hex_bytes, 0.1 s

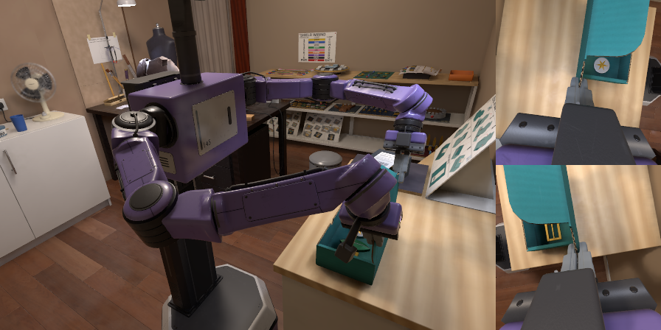R 229 414 476, 35 85 41, 83 -8 -55, 6. L 375 412 702, -25 85 -46, -83 6 56, 2. Base. Camera 573, -3 44 90, 100 7 0

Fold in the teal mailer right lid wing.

7FE7D180A76F8058F6FFF8018158008B480471FFEC800800800
